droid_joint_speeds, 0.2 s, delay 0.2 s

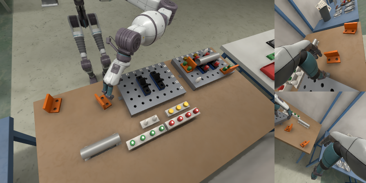R joints 96 89 -32 131 -94 86 -139, 542 -404 316, 0 0 -100, 100 0 0, 119, tips 21 -14 152, 30 130 154, 6 130 155. L joints 116 37 -78 96 77 -62 13, 817 26 126, 0 1 -100, -69 72 1, 66, tips 22 -15 153, 34 -101 155, 9 -102 155. Torso joints 351. Base. Camera 1169 -41 674, -45 27 -85, 38 92 9

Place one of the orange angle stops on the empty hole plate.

[0.00, 0.00, 0.00, 0.00, 0.00, 0.00, 0.00, 0.00, 0.000, 0.000, 0.000, 0.000, 0.000, 0.000, 0.000, 0.000, 0.000, -0.04, -0.27, -0.01, -0.30, 0.34, 0.02, -0.73, 0.44, 0.000, 0.000, 0.000, 0.000, 0.000, 0.000, 0.000, 0.000, 0.000, 0.000, 0.000, 0.000, 0.00]
